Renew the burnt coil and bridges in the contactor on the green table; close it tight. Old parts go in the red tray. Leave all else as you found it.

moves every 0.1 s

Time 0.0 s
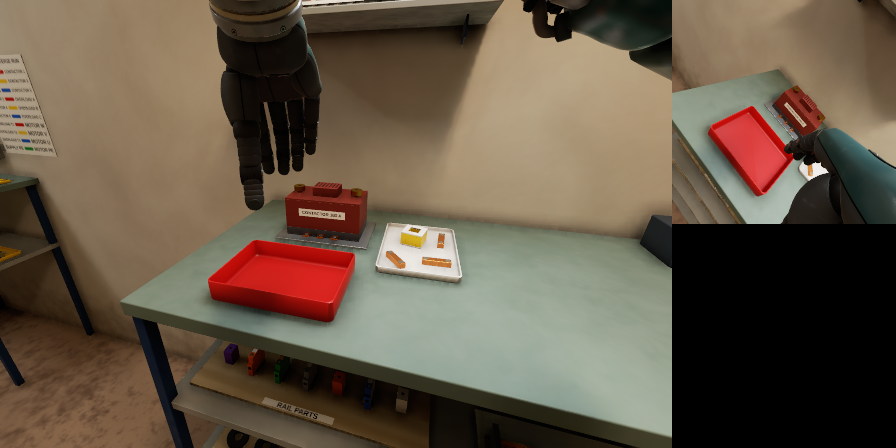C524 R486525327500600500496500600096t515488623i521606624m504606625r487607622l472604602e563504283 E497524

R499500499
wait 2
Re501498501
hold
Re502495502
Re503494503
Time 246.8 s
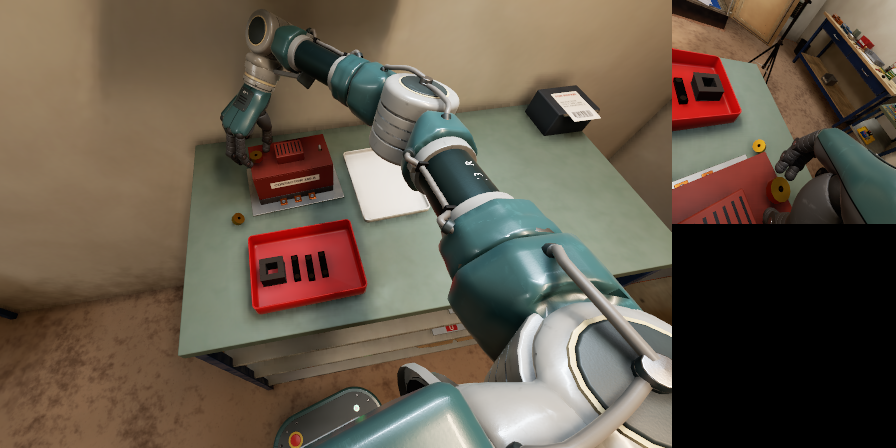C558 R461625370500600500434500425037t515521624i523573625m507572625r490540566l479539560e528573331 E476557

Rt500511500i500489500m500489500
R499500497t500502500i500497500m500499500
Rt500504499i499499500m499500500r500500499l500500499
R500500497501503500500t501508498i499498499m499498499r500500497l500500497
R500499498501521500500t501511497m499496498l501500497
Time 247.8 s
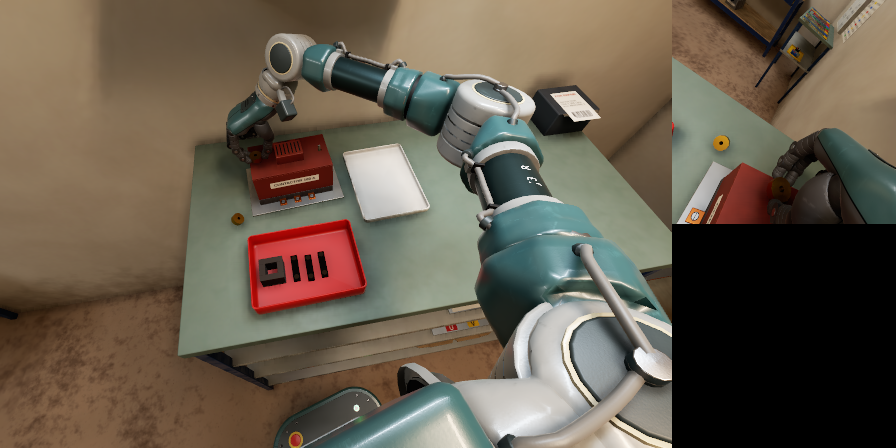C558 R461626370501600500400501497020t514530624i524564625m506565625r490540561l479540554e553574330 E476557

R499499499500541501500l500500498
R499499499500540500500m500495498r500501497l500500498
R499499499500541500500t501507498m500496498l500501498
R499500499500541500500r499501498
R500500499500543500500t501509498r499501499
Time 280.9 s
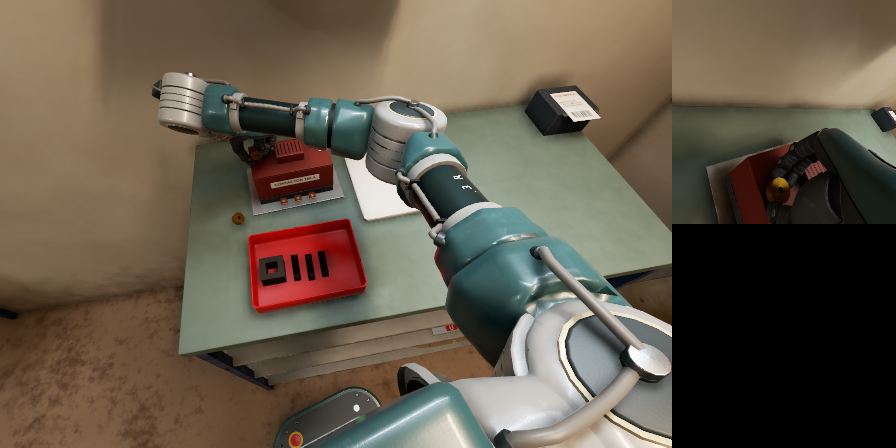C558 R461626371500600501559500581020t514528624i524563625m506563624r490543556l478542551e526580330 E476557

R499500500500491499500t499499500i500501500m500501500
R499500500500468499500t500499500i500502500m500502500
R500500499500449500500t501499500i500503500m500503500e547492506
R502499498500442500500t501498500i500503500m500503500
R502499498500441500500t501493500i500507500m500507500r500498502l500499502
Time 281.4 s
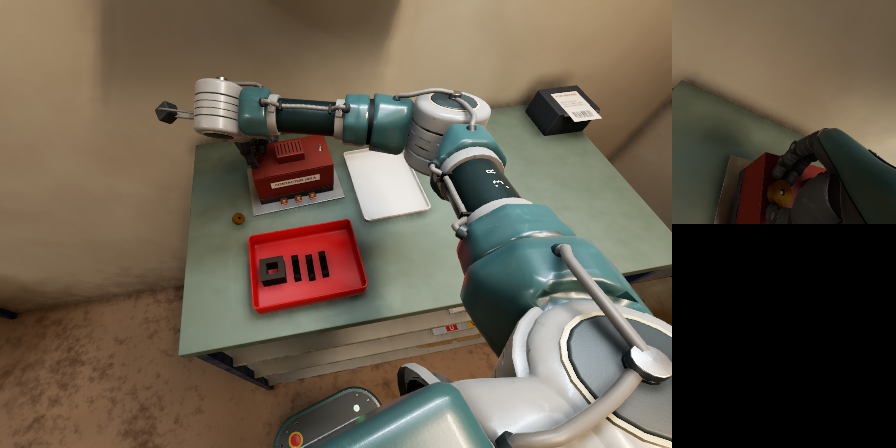C558 R461626370500600500501500600026t514525625i524566625m506566625r490543556l478542551e543577331 E476557

R500499498500442500500t501492499i500507500m500507500r500499504l500499503e544492497
R499499499501445500500t501495499r500498507l501497504e534486498
R499498499501451501500t501499500l501499505
R500498499500456501500r500499503
R500498500500458500500r500500502l500500503
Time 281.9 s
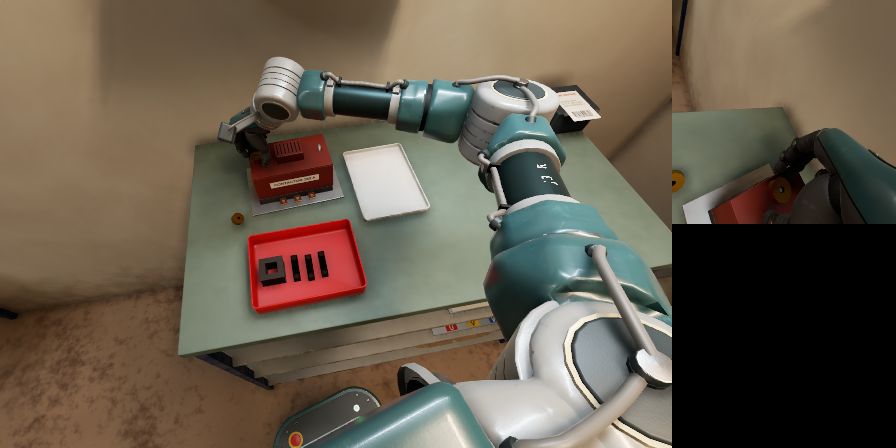C558 R461626370501600500419500559039t515519624i524573625m506573625r490541563l479539557e558573330 E476557

R499499500500460500500t500501500r500500502
R499499499500461500500l500500502
R499499499500459500500r500500502
R499499499500456500500
R499499498500453501500r500499501
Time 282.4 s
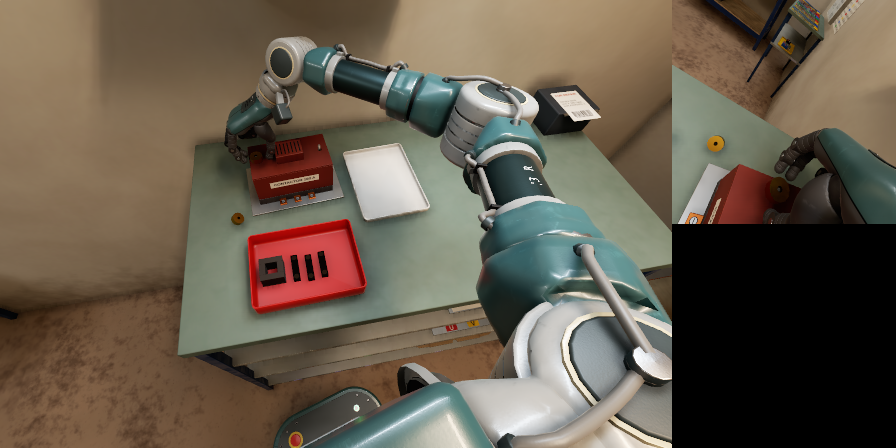C558 R461626370501600501400501496038t515520624i524573625m506573625r490541565l478539559e551575331 E476557

R499500497500450501500
R499500497501447500500
R499499497501459500500
R499498497500480500500
hold
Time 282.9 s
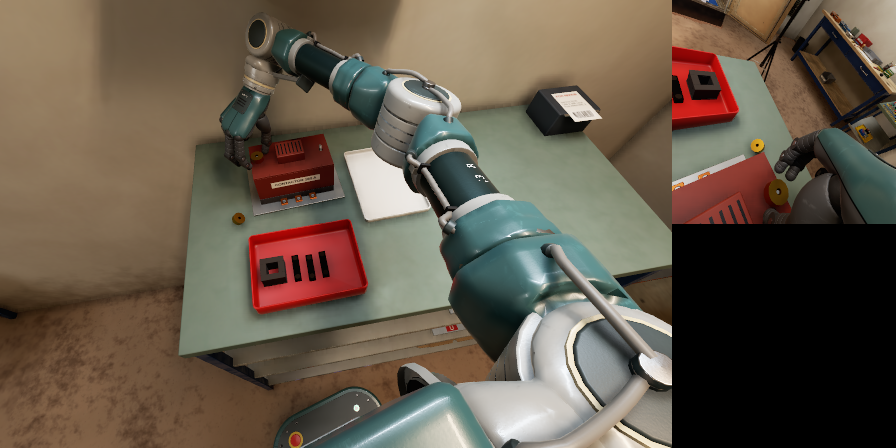C558 R461626370499600500434500425038t515520624i524573625m506573625r490540566l478539559e529574331 E476557

R502499499501500499500
hold
hold
R499499498t500506500i500495500m500495500
R501499499t500512500i500489500m500489500
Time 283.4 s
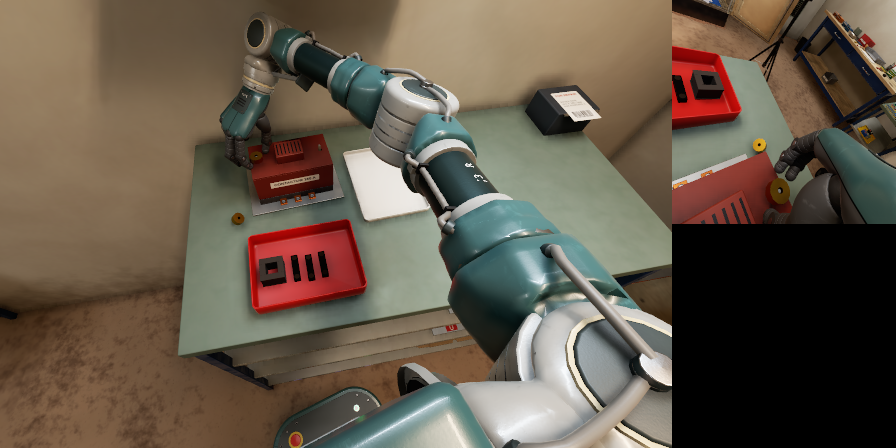C558 R461626370500600501434500425038t515520624i524573625m506573625r490540566l478539559e528574331 E476557

Rt500512500i500489500m500489500
R502499499t500503500i500499500m500499500
Rt501505498i499499499m500499499r500501498l501500499
Rt501510497i499497499m500497498r500500497l501500497
R500499498500514500500i499495499
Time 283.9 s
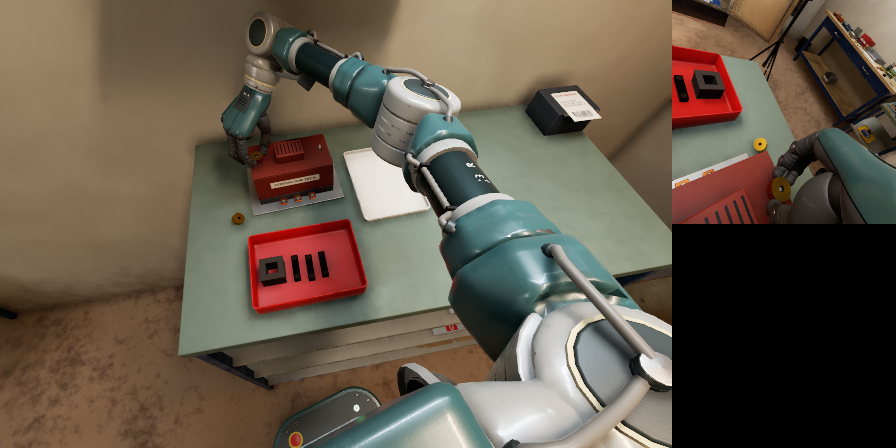C558 R462626370500600501434501425021t515530624i524565625m506566625r490540564l479540558e528574331 E476557

R500499499500535499500i499495499m500494498r500500497e543505501
R501499499500548500500m500495499r500500497l500500498
R500499499500550501500t500506499l500500498
R500499500500549501500t500507498r500500497l500501498
R500499500500546500500t501508498i499494499m500494498l500501498
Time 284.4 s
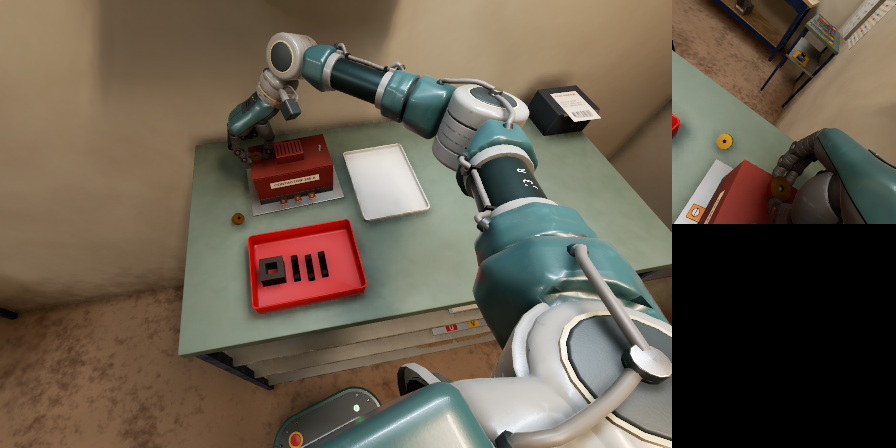C558 R461626370501600500400501492020t515531624i524565625m506566625r490540560l479540555e552576330 E476557

R500499500501543500500r500501497l500501498
R500499500501541500500l500501498
R500499500501541500500t500509497l500501498
R500499501500542500500r499501499
R500500501500543500500t499508498i499495498
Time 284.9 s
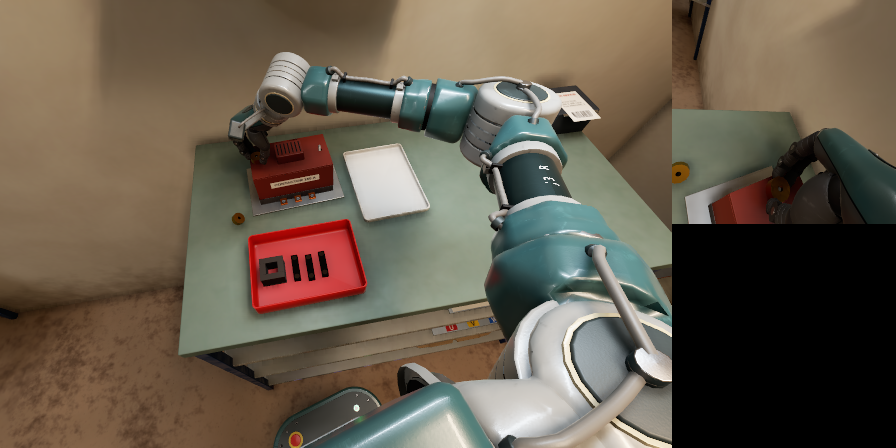C558 R461626370501600500418501557020t516530624i524565626m506565625r490541557l478541552e558573330 E476557

R500500501500549500500t499509497
R500500501500555499500r500501499
R500500501501558499500t499511497
R501499501501559499500i500497499m500497499r500501499e449507502
R501499501500560499500
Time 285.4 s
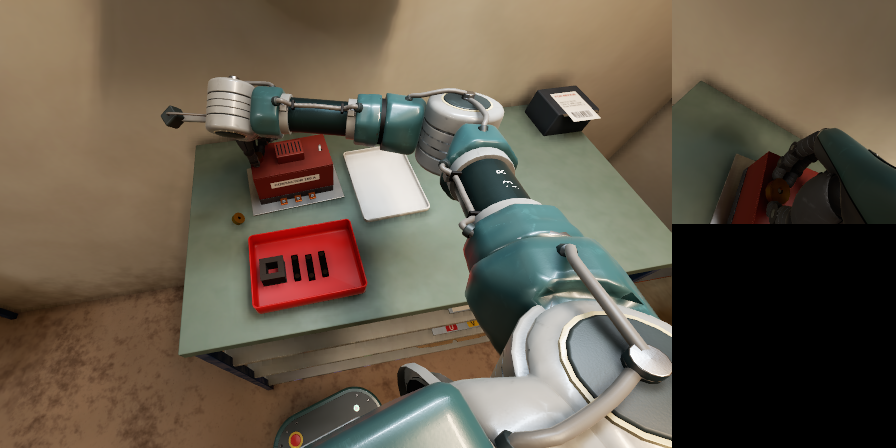C558 R461626371499600500508500600020t514528624i523563625m506563625r490542556l478542551e541578331 E476557

R501499500500557498500
R501500499500537498500t503512497i500499500r500501500
Rt505512497
Rt506513497
Rt506513497
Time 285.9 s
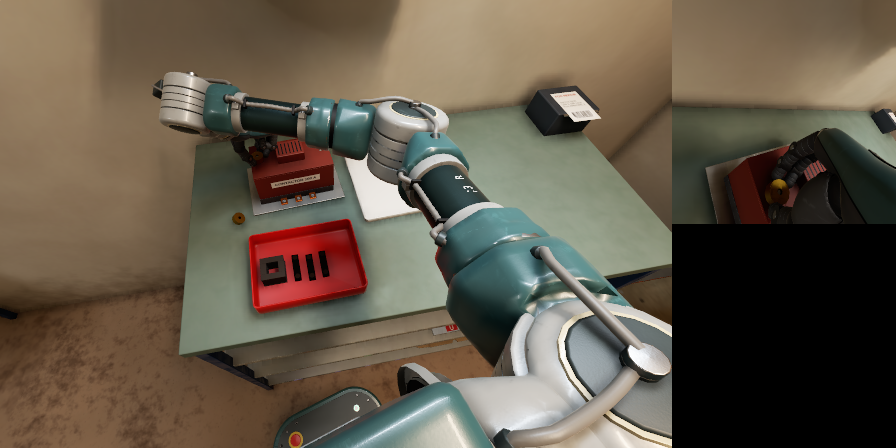C558 R462626371500600501559499581020t512528624i524563625m506563624r490543556l478542551e527580330 E476557

Rt504509498m500499500
Rt501503499i500499500m500501500
R500500500499497500500t499500500i500501500
R500500500499478500500t499499500m500502500e520494504
R500500499500458500500t500499500i500503500m500503500
R501500498500448499500t501499500i500503500m500503500
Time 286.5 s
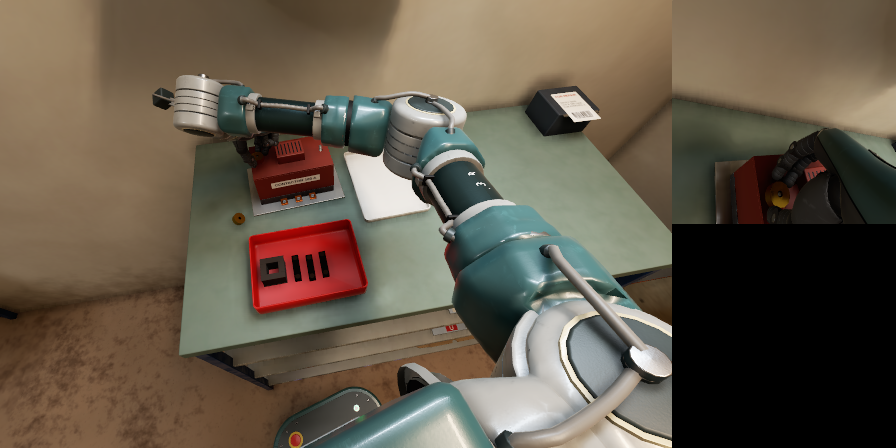C558 R461626371500600501532499595025t512524625i524564625m506564624r490543556l478542551e535579331 E476557

R502500498499446499500t500497499i500506500m500506500r500499501l500499501e548493501
R500500498499445500500t502495500i500507501m500507501r500500503l500498504
R499499497500448500500t502496500m500506501r500498506l500499503e539492497
R499499497500467500500i500504500r500499503l501499505
R498498498500487501500t501500500m500502500r500497504l501499504
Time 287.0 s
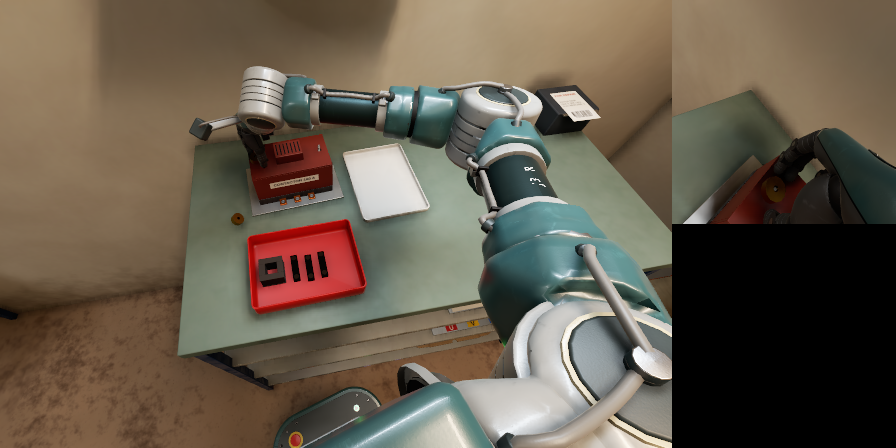C558 R461626371501600501449500586037t514520624i524572626m506572625r490541561l478540555e554575330 E476557

R498500498r500498503l501499504
Rl500500502
Rr500500502l500500502
hold
R500500498r500501502
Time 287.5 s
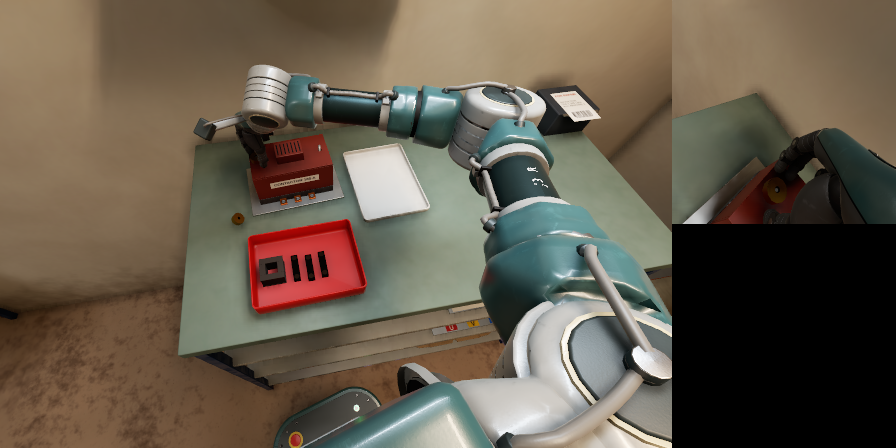C558 R461626371500600500447500585038t514520624i524573625m506573625r490539565l479539559e555575330 E476557

R501500498
hold
R500499498
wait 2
R498499498t501506500i499495500m500495500
R497500498t501511500i499490500m500489500
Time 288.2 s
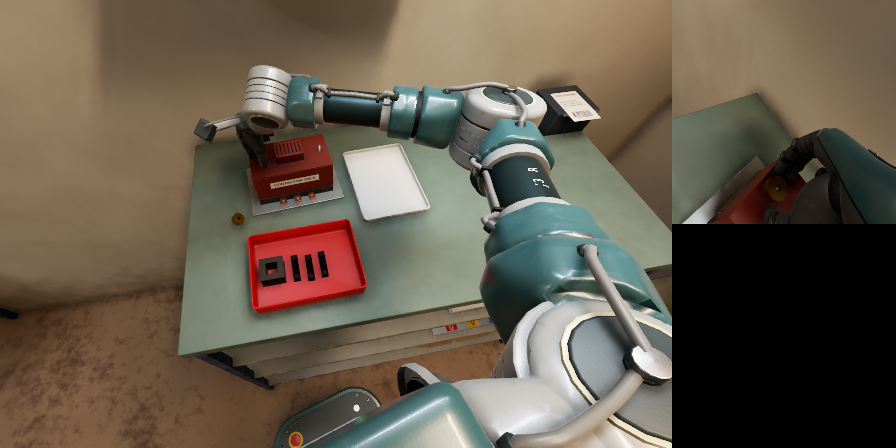C558 R461626370500600500447500585033t515523624i524571625m506571625r490540566l479539560e555575330 E476557

R497500498t501506500i500494500m500495500
R497500497t500506499i500498500m500498499r500500499l500500499
Rt501513496i499496499m500496498r500500497l501500497
R499500498500503499500t502521493i499492497m499491496
R499500499500522499500t502521493i499492497r500500497
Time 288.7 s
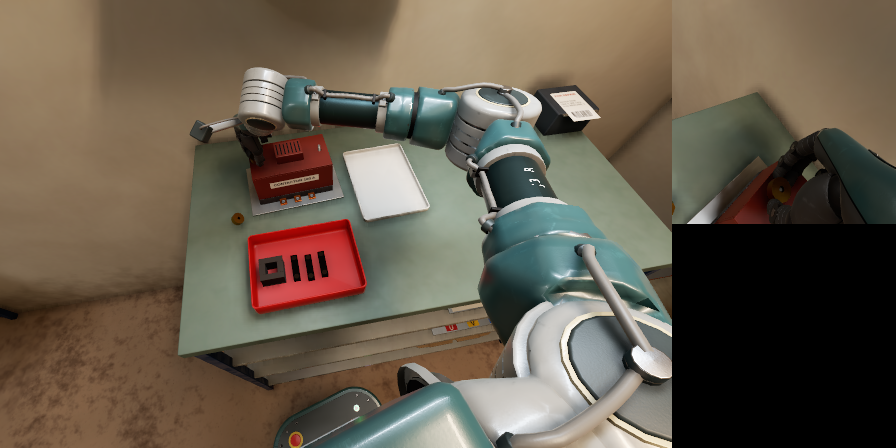C558 R461626370501600500448500586020t515530623i523564625m506565624r490540564l479539558e554575330 E476557

R499499500500542500500i499492498m499491497r500500497l501500497e470504503
R499499500500552500500
R500499500500554499500t504520494r500500497
R501499500500555499500t506521493m500490496r500500497l500500498e450505498
R501499499501551499500t508521493m500489496l500500498
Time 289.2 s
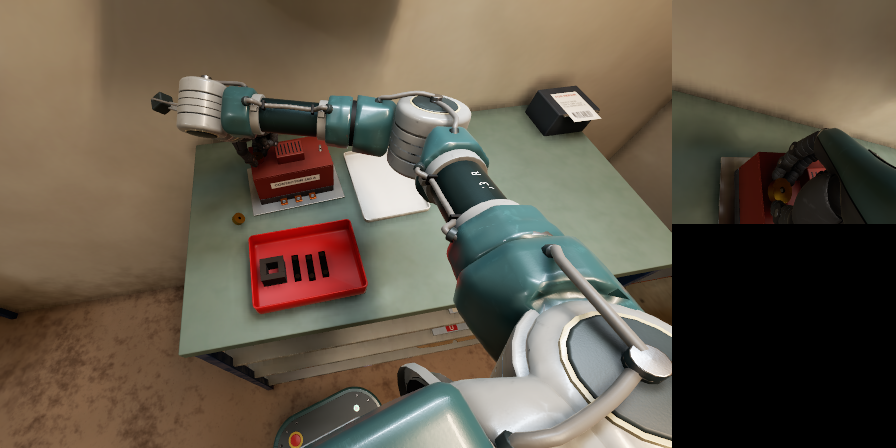C558 R461626370500600500542500591018t511531623i524562624m506565624r490540559l479539554e534579331 E476557

R501499499501532499500
R501499499500512499500i499493498r500501498l500501498
R501499499
hold
Rt505516495i498495498m500492497
Rt502505499i499498499m500497499
